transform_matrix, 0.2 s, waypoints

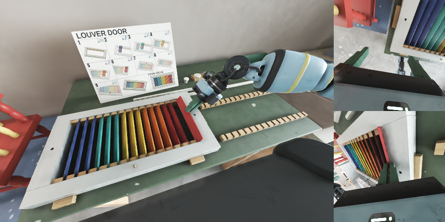R 463 -192 906, -1 64 -77, 0 -77 -64, 5. L 341 351 1029, 0 0 -100, 0 -100 0, 110. Base. Camera 204 -21 1256, 61 -18 -77, -28 -96 0
right matrix: 1.000 0.000 -0.005 0.463 0.004 -0.768 0.640 -0.192 -0.004 -0.640 -0.768 0.906; gripper: 0.005
left matrix: 1.000 0.001 0.000 0.341 0.001 -1.000 0.000 0.351 0.000 0.000 -1.000 1.029; gripper: 0.110
base: 0.000 0.000 0.000

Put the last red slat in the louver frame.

right matrix: 1.000 0.000 -0.006 0.463 0.004 -0.768 0.641 -0.192 -0.005 -0.641 -0.768 0.908; gripper: 0.015
